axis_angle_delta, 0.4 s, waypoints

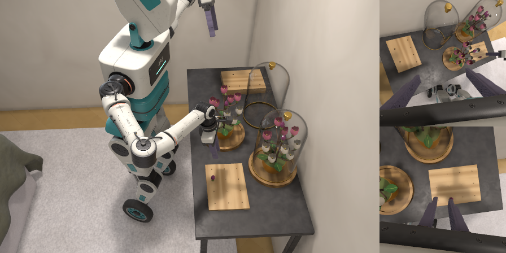R 462 -164 172, 21 3 -98, 13 -99 0, 30. L 281 325 445, 33 -27 -90, 18 -92 34, 128. Base. Camera 677 -1008 1336, -24 61 -75, 93 36 -1

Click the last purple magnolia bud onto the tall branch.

right position: 0.4 -4.1 -7.1; rotation: 0.02 0.02 1.00 8.1; gripper: 3.3
left position: 0.0 0.0 0.0; rotation: 0.96 0.13 0.24 0.1; gripper: 12.8
base: 0.0 0.0 0.0
